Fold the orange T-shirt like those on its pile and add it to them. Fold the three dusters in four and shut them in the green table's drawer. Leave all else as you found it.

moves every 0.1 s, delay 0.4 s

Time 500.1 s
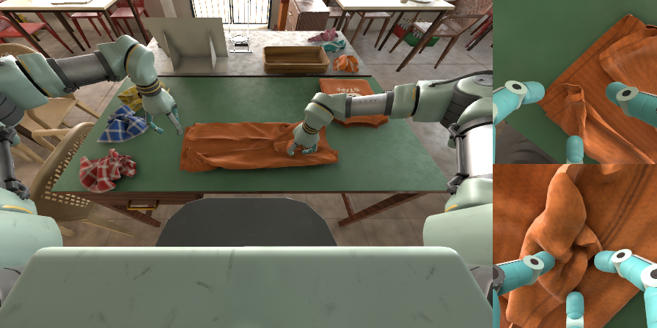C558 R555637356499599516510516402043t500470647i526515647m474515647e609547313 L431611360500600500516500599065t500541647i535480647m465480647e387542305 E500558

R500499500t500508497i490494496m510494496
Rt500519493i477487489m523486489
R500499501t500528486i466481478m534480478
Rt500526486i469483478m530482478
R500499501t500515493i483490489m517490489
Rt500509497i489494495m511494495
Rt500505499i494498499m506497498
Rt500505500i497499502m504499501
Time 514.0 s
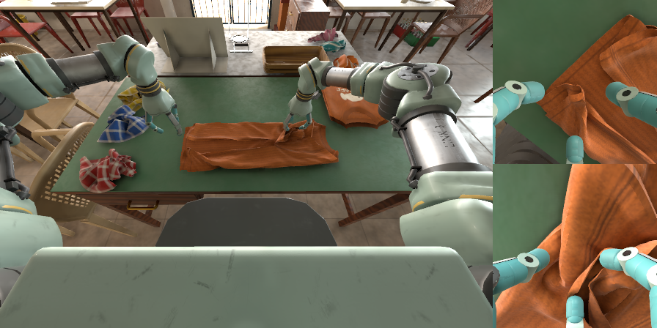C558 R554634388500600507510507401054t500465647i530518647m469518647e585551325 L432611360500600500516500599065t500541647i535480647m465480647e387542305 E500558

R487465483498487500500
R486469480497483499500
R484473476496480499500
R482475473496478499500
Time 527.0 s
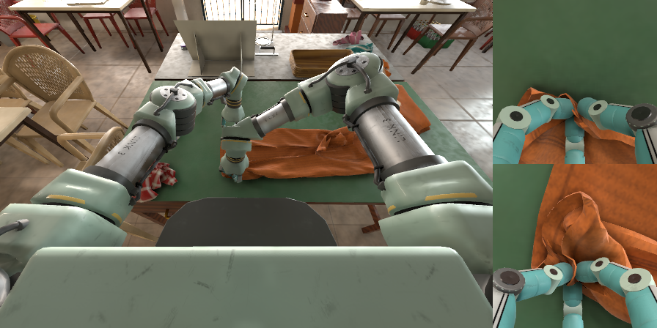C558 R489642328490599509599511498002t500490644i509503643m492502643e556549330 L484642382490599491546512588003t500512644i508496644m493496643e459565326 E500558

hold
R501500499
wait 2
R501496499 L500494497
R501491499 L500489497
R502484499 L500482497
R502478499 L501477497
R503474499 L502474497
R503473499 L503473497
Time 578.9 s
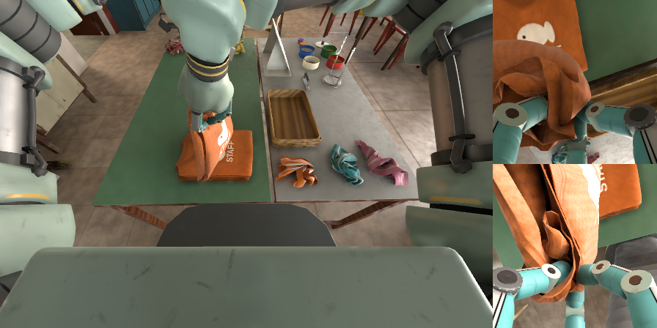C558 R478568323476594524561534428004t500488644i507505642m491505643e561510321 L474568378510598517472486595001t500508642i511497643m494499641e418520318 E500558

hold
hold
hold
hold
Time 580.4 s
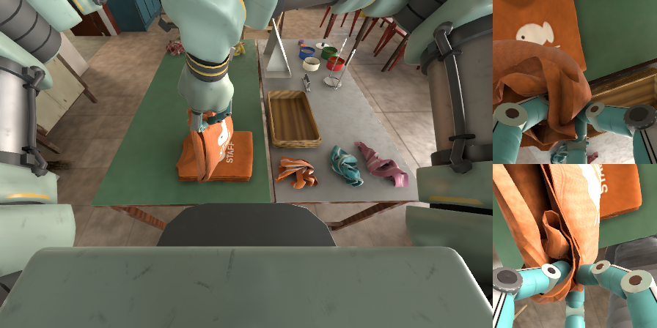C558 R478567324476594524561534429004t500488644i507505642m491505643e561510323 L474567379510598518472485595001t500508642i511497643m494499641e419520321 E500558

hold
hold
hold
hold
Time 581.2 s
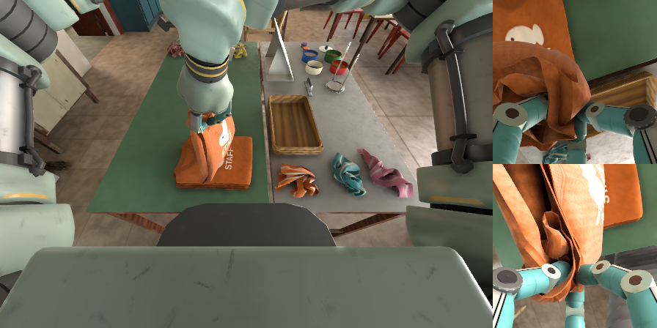C558 R478567323476594524561534429004t500487644i507505642m491505643e561510323 L474567379510598518472485595001t500508642i511497643m494499641e419520321 E500558

hold
hold
hold
hold
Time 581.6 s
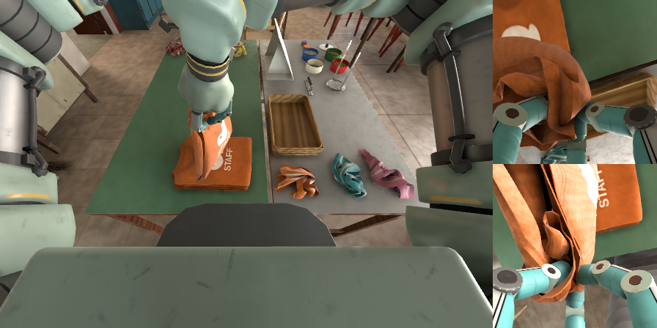C558 R478568323476594523561533428004t500488644i507505642m491505643e560510320 L474568378510598517472486595001t500508642i511497643m494499641e418520317 E500558

L501499500
hold
hold
hold
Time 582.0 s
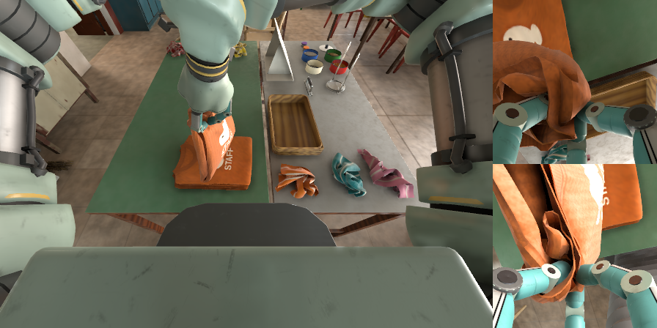C558 R478568323476594524561534428004t500488644i507505642m491505643e561510321 L474568379510598518472486595001t500508642i511497643m494499641e418520319 E500558

hold
hold
hold
hold
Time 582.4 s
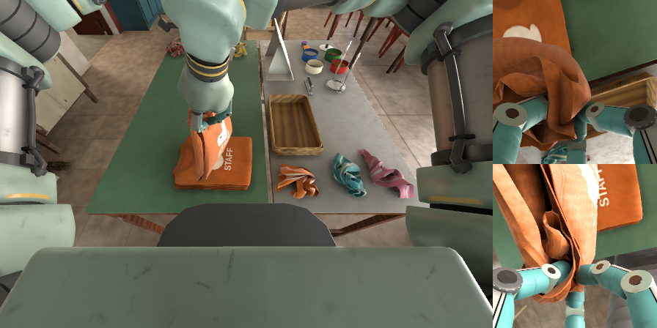C558 R478568323476594524561534428004t500488644i507505642m491505643e561510321 L474568378510598517472486595001t500508642i511497643m494499641e418520318 E500558

hold
hold
hold
L501498498
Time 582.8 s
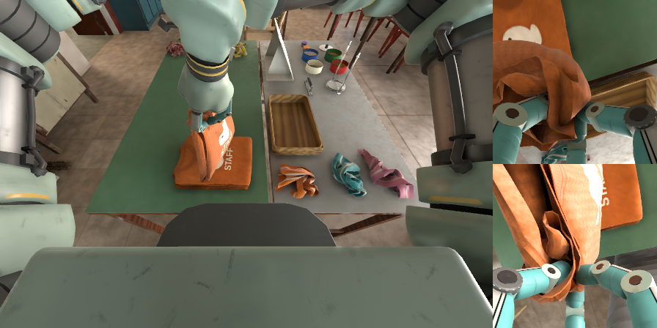C558 R478568323476594524561534428004t500488644i507505642m491505643e561510321 L474568379510598517472486595001t500508642i511497643m494499641e418520318 E500558

hold
hold
hold
hold
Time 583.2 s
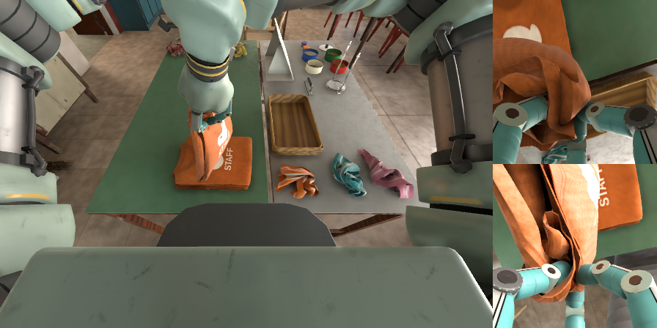C558 R478568323476594524561534428004t500488644i507505642m491505643e561510321 L474568378510598517472486595001t500508642i511497643m494499641e418520318 E500558

hold
hold
hold
hold
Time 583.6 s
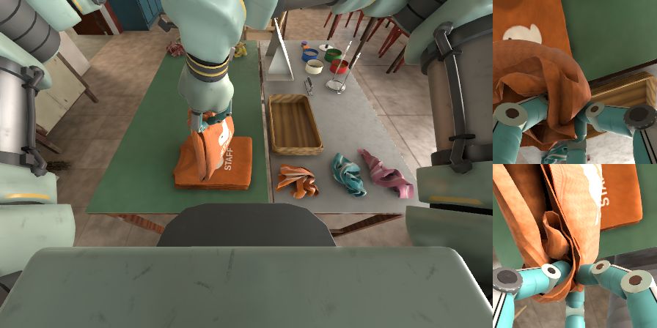C558 R478568323476594524561534428004t500488644i507505642m491505643e561510321 L474568378510598517472486595001t500508642i511497643m494499641e418520318 E500558

R505500499500500499500 L506500499500500499500
R511501500 L511501500500500498500
R519503501501501497500 L520503502500500497500
R525504503501501496500 L526504504500500496500
R528505503501501495500 L531505504499500495500
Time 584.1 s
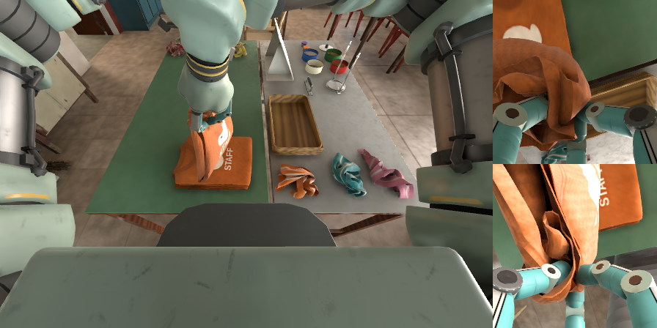C558 R478568323476594524561534428004t500488644i507505642m491505643e561510321 L474568378510598517472486595001t500508642i511497643m494499641e418520318 E500558

R529505504500501495500 L532506504499501495500
R529505504500501495500 L532506504500501495500
R529505503501502495500 L532506504500501494500
R529506503501502495500 L532506504500500494500
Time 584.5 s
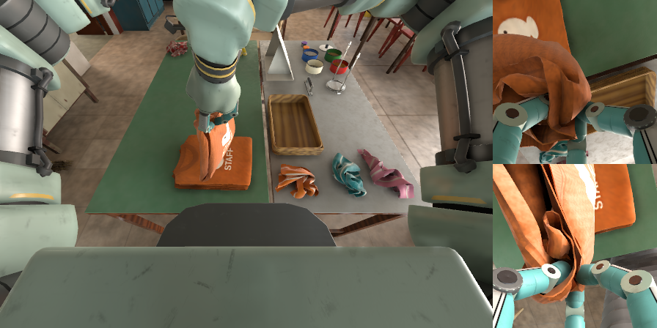C558 R482569324479595524561532428004t500488644i507505642m491505643e564509321 L479569379513598517472487595001t500508642i511497643m494499641e421521320 E500558

R529506503501502495500 L531506504500500494500
R528506504500501495500 L531506504500500495500
R529505504500501495500 L531506504499500495500
R529506504501501495500 L532505504499501495500
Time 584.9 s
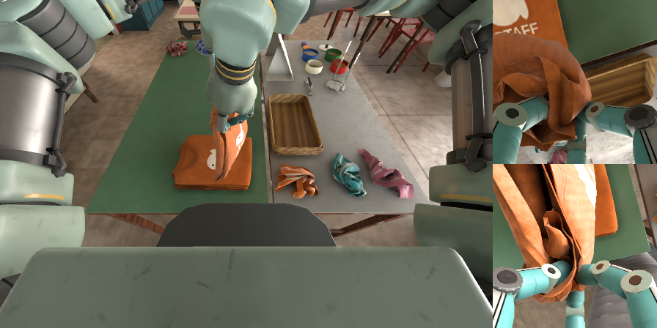C558 R491571326484595525562529427004t500488644i507505642m491505643e570509320 L489571381519597516472489596001t500508642i511497643m494499641e428524323 E500558

R529505504501501494500 L531506504499501494500
R529506504501502494500 L531506504500501494500
R527505503500502495500 L530505504500500494500
R523505502500501496500 L526505503500500495500
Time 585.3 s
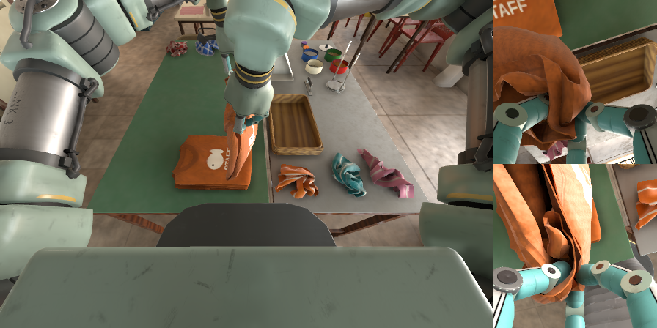C558 R501574328490596526562526426004t500488644i507505642m491505643e576509318 L499574383525596516472492596001t500508642i511497643m494499641e435527325 E500558

R518503502500501497500 L520503502
R511502501 L512501501
hold
R501499498501500499500 L501499499500500499500
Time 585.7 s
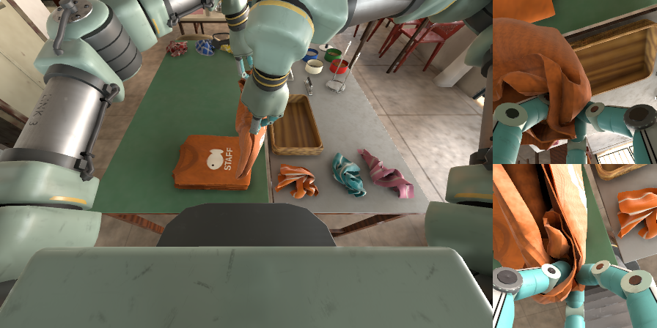C558 R510576330496596527562523425004t500488644i507505642m491505643e582509316 L509576385531594514472495596001t500508642i511497643m494499641e442531326 E500558

hold
hold
hold
L499499498
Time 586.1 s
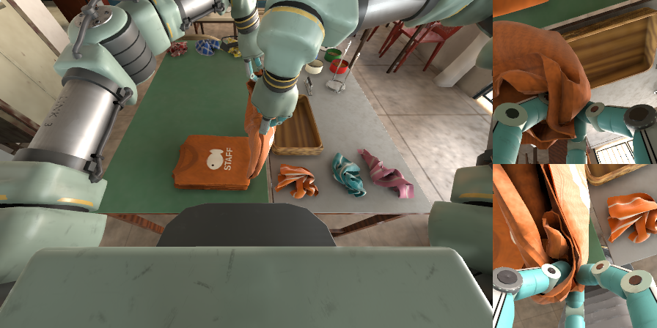C558 R515577331499596527562522425004t500488644i507505642m491505643e585509315 L515577386533593514472495596001t500508642i511497643m494499641e447532327 E500558

hold
R499498499
R498498499
hold
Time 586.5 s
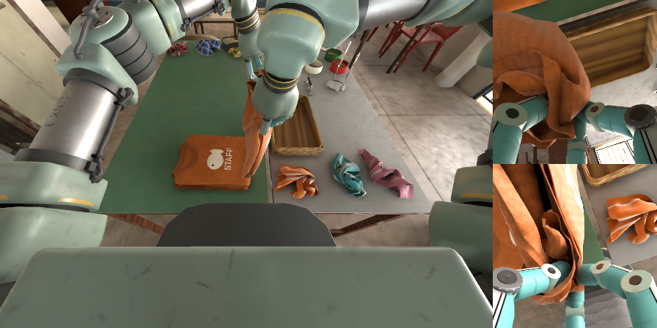C558 R516577331499596528562522425004t500488644i507505642m491505643e585509315 L515577386534593514472496596001t500508642i511497643m494499641e447532327 E500558

hold
hold
hold
hold
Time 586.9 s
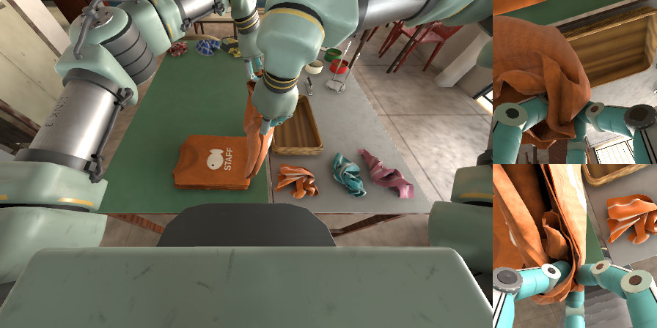C558 R515577331499596528562522425004t500488644i507505642m491505643e584509315 L515577386534593514472496596001t500508642i511497643m494499641e447533327 E500558

hold
hold
hold
hold
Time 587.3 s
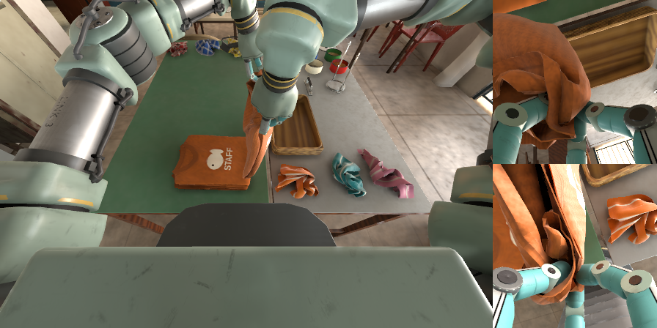C558 R515577331499596528562522425004t500488644i507505642m491505643e584509316 L515577386534593514472496596001t500508642i511497643m494499641e447533327 E500558

hold
hold
hold
hold
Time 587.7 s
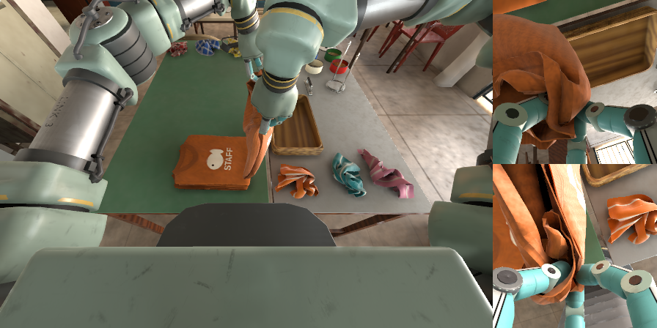C558 R515577331499596528562522425004t500488644i507505642m491505643e584509316 L515577386534593514472496596001t500508642i511497643m494499641e447533327 E500558

hold
hold
R495500498 L494500498
R489502498500500501500 L489501498
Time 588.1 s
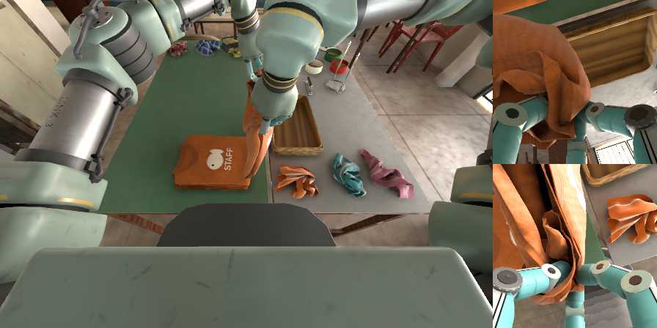C558 R515577331499596528562522425004t500488644i507505642m491505643e584509316 L515577386534593514472496596001t500508642i511497643m494499641e447533327 E500558

R482505498500499502500 L482504498
R479507498 L478507498
R479510498500499502500 L479510498
R483511499500500502500 L482511498
R487513499 L487512498
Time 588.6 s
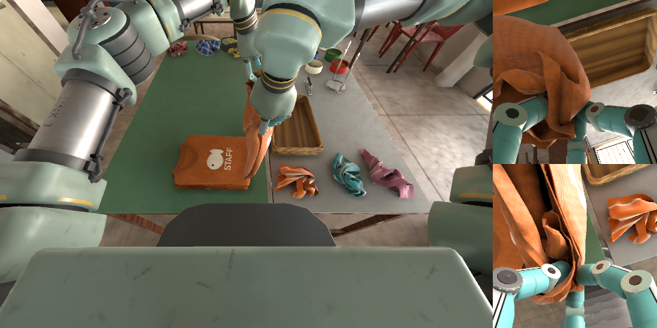C558 R514577331499596528562522425004t500488644i507505642m491505643e583509316 L514578386534593514472496596001t500508642i511497643m494499641e445533327 E500558

R490514498 L490513498
R490513498500500500500 L489514499
R487512498 L487512499
R482510498500500499500 L482510499500500500500
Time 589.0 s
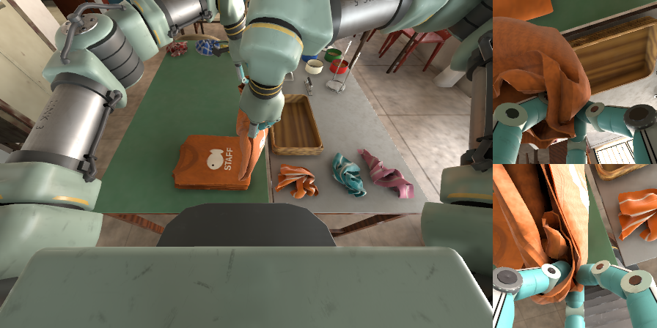C558 R508581331497596528562524425004t500488644i507505642m491505643e578511319 L508581386534593514472496596001t500508642i511497643m494499641e439535327 E500558

R477509498500500498500 L477509498499500500500
R473508498 L474509498
R472509498500500497500 L472509498
R473510498 L473509498499500500500
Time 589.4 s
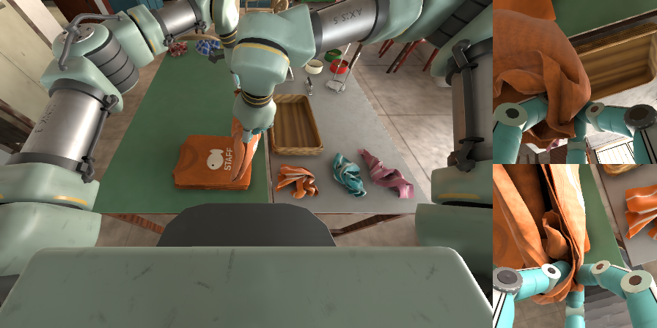C558 R504585331496596527562524425004t500488644i507505642m491505643e574514321 L504585386534593514472496596001t500508642i511497643m494499641e435538327 E500558

R474511498500500498500 L474510498
R475511499 L476511499499500499500
R475512499500500499500 L477513499
R475513498500500498500 L477514499499500499500
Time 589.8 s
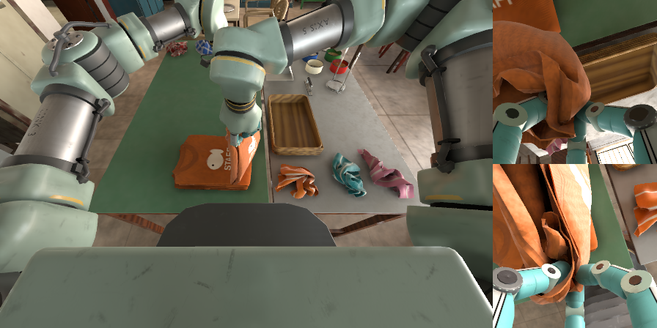C558 R495589331499596527562522425004t500488644i507505642m491505643e562516324 L495589386534593513472497596001t500508642i511497643m494499641e427541325 E500558

R475514498 L477514498
R478512498 L480512498
R483510499501500499500 L484509498
R490506498 L491505498500500500500
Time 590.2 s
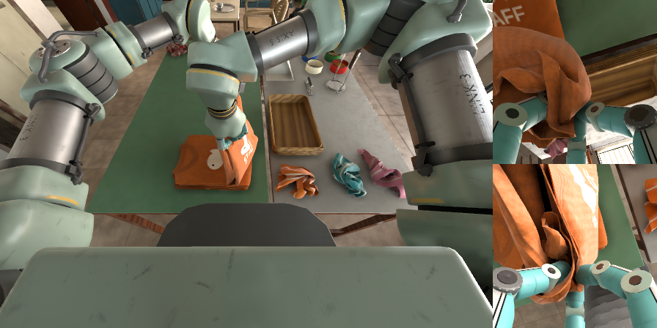C558 R488593331501596527563521425004t500488644i507505642m491505643e555518324 L488593386535593512472498596001t500508642i511497643m494499641e423543324 E500558

hold
hold
hold
L501499499500500500500
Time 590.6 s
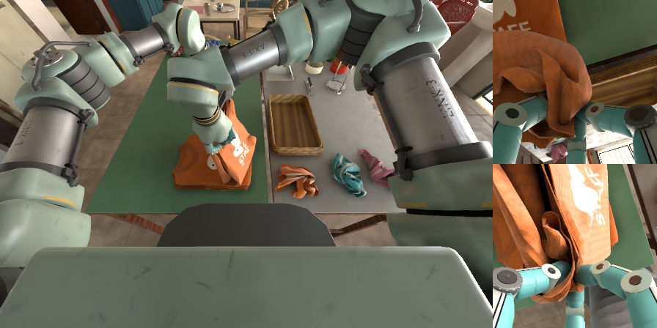C558 R481597330503596527563520425004t500488644i507505642m491505643e546521325 L481598386535593511472499596001t500508642i511497643m494499641e418546323 E500558

R501498499
hold
hold
hold
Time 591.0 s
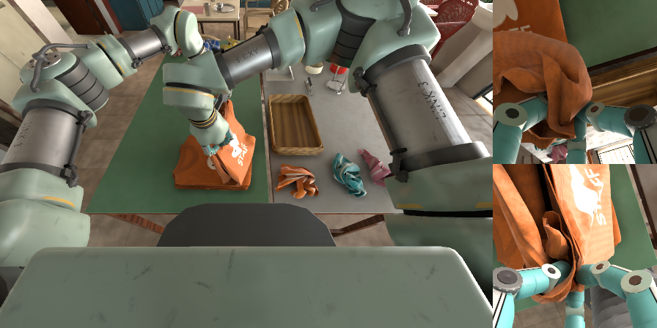C558 R479598330503596528563520425004t500488644i507505642m491505643e544522325 L480598386535593511473499596001t500508642i511497643m494499641e417546322 E500558

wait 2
R502498498 L502498498
R503498498 L503498499 B500502500
R505499498 L505498499 B500504500
R506499499 L506498499 B500505500
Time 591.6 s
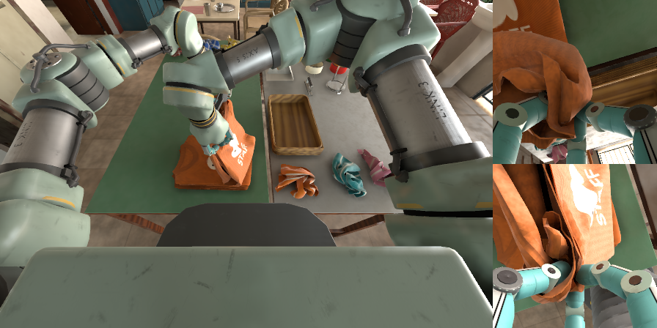C558 R479598330503596528563520425004t500488644i507505642m491505643e544522325 L480599386536593511473499596001t500508642i511497643m494499641e417546322 E500558

R507499499 L507498498 B500506500
R510499498 L510498498 B500508500
R512498498 L513498498 B500510500
R514498498 L514498499 B500511500
R515498499 L515498499 B500511500
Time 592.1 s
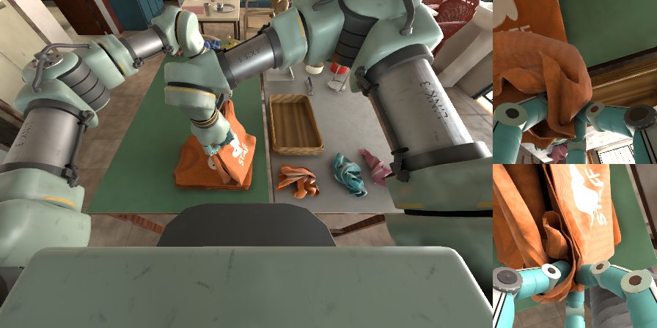C558 R480598331503596528563520425004t500488644i507505642m491505643e545522325 L481598386535593511473499596001t500508642i511497643m494499641e417546323 E500558

R517499499 L516499499 B500512500
R519499499 L519499499 B500514500
R520499499 L520499499 B500515500
R519499499 L520498498 B500516500
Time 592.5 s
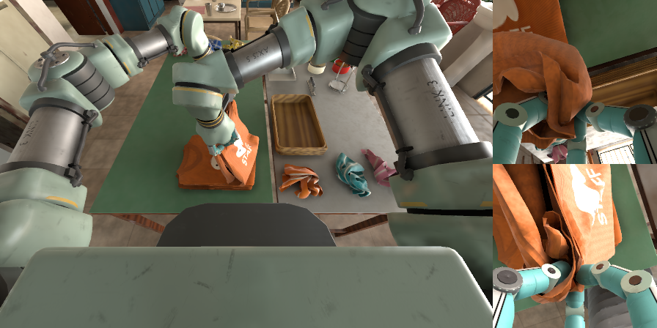C558 R484598331503596528563520425004t500488644i507505642m491505643e548521325 L484598386535593511473499596001t500508642i511497643m494499641e420546324 E500558

R520499498 L520498498 B500516500
R521498498 L521498498 B500517500
R522498498 L522498499 B499517500
R523498499 L523498499 B499517500
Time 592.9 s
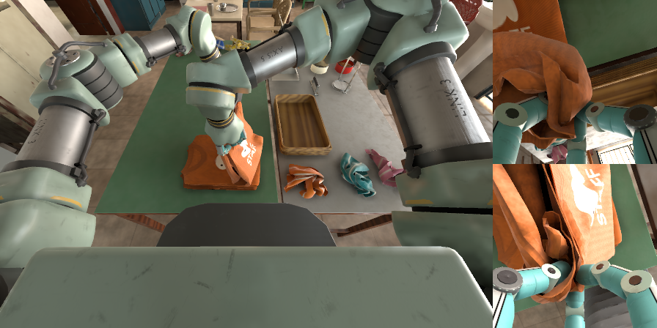C558 R489598331503596528563520425004t500488644i507505642m491505643e553521325 L490598386535593511473499596001t500508642i511497643m494499641e424546325 E500558

R523499498 L523498498 B500517500
R523499498 L522498498500500500500 B500517500
R522499499 L522499499 B500517500
R522499499 L521499499 B500516500
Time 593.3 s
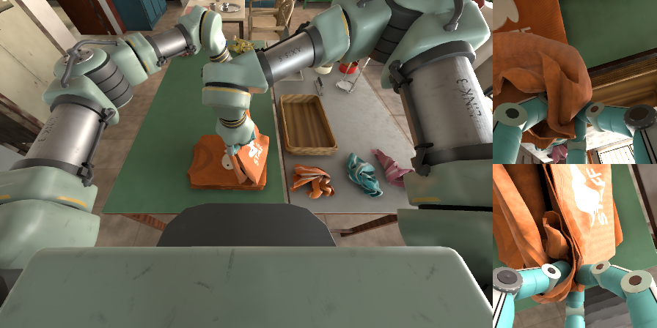C558 R496598331503596528563520425004t500488644i507505642m491505643e560521325 L497598386535593511473499596001t500508642i511497643m494499641e429546326 E500558

R521498499 L521499498 B500516500
R521498499 L520499498 B500516500
R520498499 L520498498 B500515500
R518498498 L518498498 B500514500
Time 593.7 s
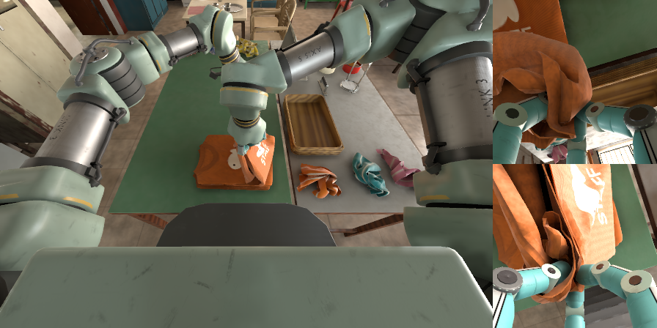C558 R503598331503596528563520425004t500488644i507505642m491505643e567520324 L504598386535593511473499596001t500508642i511497643m494499641e435546327 E500558

R517499498 L517498499 B500513500
R516499498 L516499498 B500512500
R514499499 L514499499 B500510500
R513499499 L512499498 B500509500
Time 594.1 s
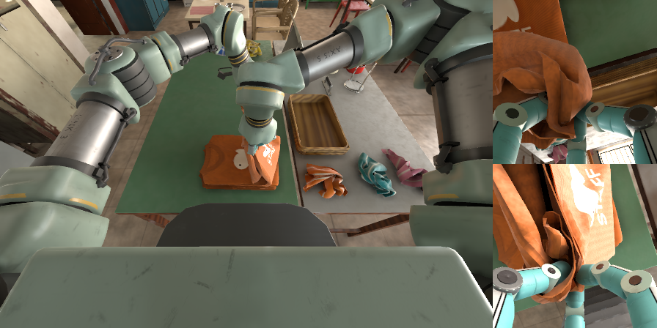C558 R510598331503596528563520425004t500488644i507505642m491505643e574520323 L510598386535593510473500596001t500508642i511497643m494499641e442546328 E500558

R511499499 L511498498 B500508500
R509499498 L509498498 B499506500
R506498498 L507498498 B499504500
R505498498 B500503500
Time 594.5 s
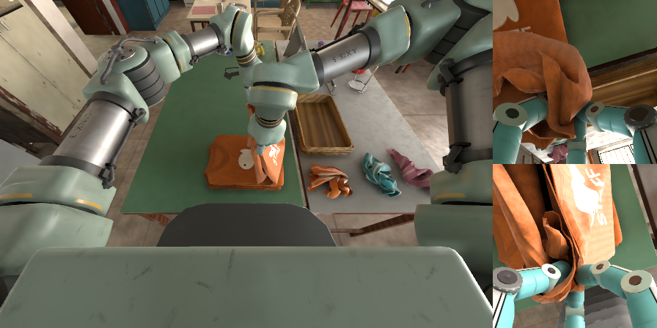C558 R515598331503596528563520425004t500488644i507505642m491505643e580520322 L516598387535593510473500596001t500508642i511497643m494499641e447546328 E500558

L503498498
hold
R500499499
hold
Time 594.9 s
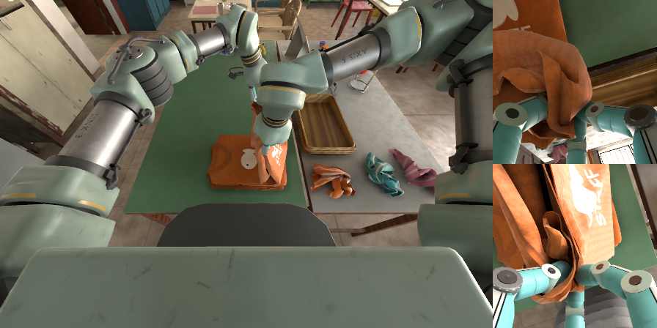C558 R518598331503596528563520425004t500488644i507505642m491505643e583520321 L519598387535593510473500596001t500508642i511497643m494499641e450546328 E500558

hold
hold
hold
hold
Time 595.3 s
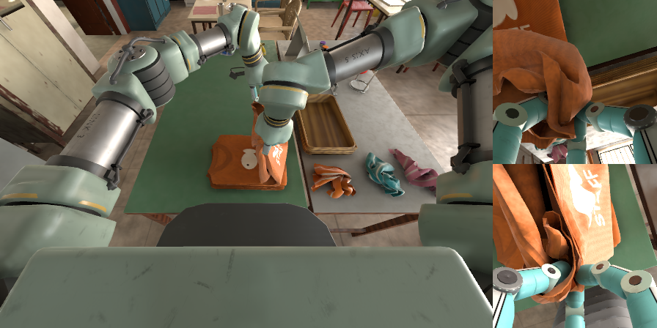C558 R519598331503596528563520425004t500488644i507505642m491505643e583520321 L520598387535593510473500596001t500508642i511497643m494499641e451546328 E500558

hold
R496501499 L495499498
R491503498 L490499497
R484507498500500499500 L483500497500500499500
R478510498 L477501498
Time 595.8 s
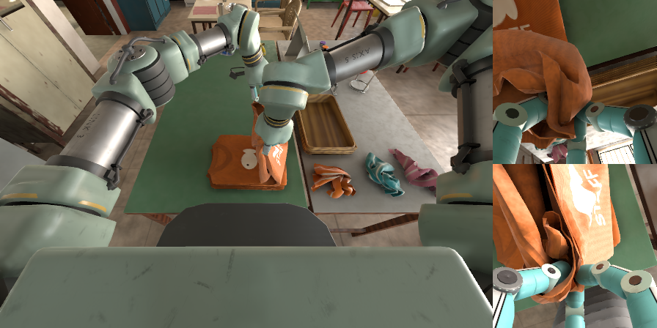C558 R519598331503596528563520425004t500488644i507505642m491505643e583520321 L520598387535593511473499596001t500508642i511497643m494499641e451545328 E500558

R475512498500500498500 L474502498
R474513498500500498500 L473503498499500499500
R475514497500500498500 L475504498
R475514497 L476506498
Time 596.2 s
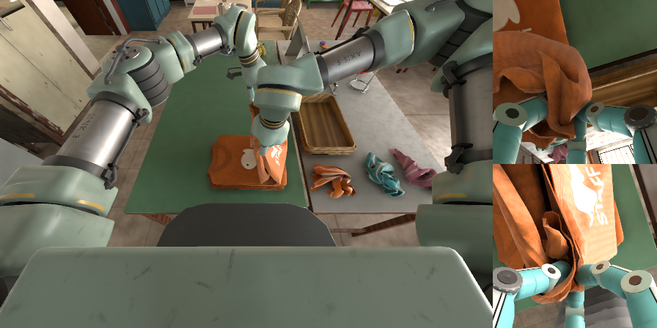C558 R516600331503596528563520425004t500488644i507505642m491505643e581521322 L516599386536593511473500596001t500508642i511497643m494499641e448546328 E500558

R476515498500500498500 L477506498499500499500
R477515499 L478507498
R477516499500500498500 L479508498499501498500
R478517499 L479510499
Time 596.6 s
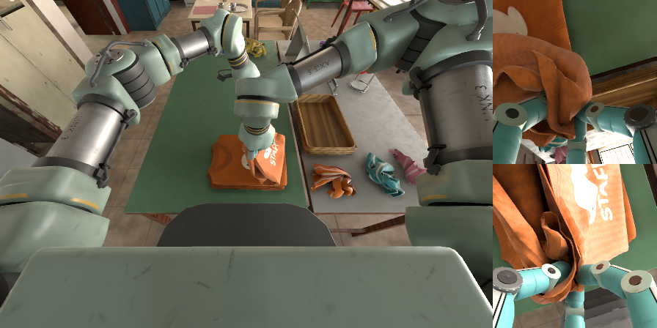C558 R508605331506596528563518425004t500488644i507505642m491505643e571524325 L509600386537593510473501596001t500508642i511497643m494499641e440547328 E500558

R478518498500500498500 L480513499
R478518498500500498500 L481515499499500498500
R478518499500500498500 L482517499
R479519499501501498500 L482517499499500498500
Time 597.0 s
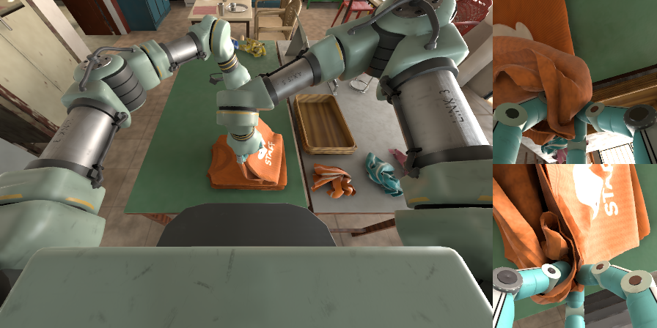C558 R501610331508596527563517424004t500488644i507505642m491505643e561528327 L501603386538592509473502596001t500508642i511497643m494499641e434549327 E500558

R480519499501501498500 L483518499
R480519499500500498500 L483519499499500498500
R481519499500500498500 L483520499
R481518499500500498500 L484521499499500498500
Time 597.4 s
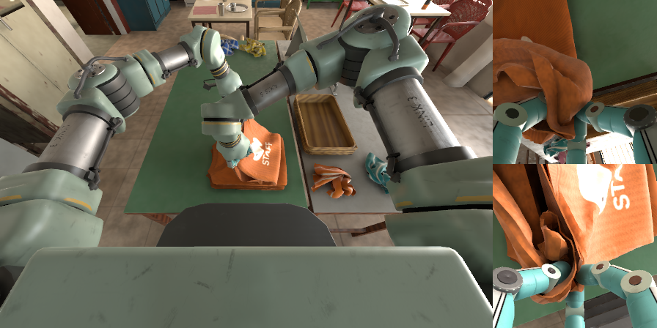C558 R494616331510596527563515424004t500488644i507505642m491505643e552532328 L495608386540591507474504596001t500508642i511497643m494499641e429553326 E500558

R482518499500500498500 L484520499
R482517499500500498500 L485520499499500498500
R483517499 L485520499
R483517499500500498500 L485522499499501498500
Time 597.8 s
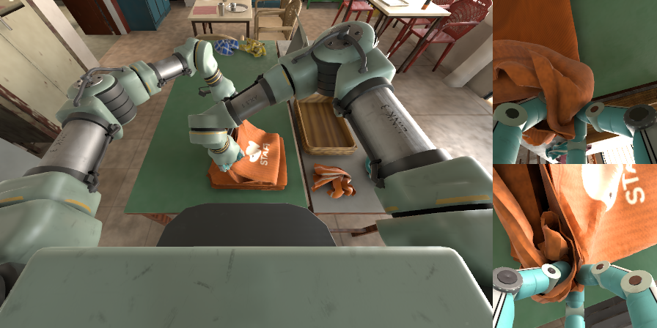C558 R486624331513595528563513424004t500488644i507505642m491505643e541539328 L489616386542591506474505596001t500508642i511497643m494499641e424558324 E500558

R484517499 L485523500499501498500
R484516499500500498500 L486523500
R485516499 L487524499498500498500
R486515499501500498500 L488523499
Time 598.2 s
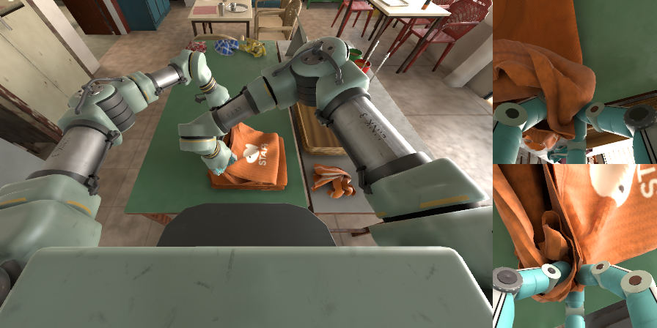C558 R480630331515595527563512424004t500488644i507505642m491505643e534544326 L484623386544590505474507596001t500508642i511497643m494499641e422563323 E500558

R488513499 L490521498499500498500
R491510499 L492515499
R495505499500500500500 L495509498
L498503498500500500500
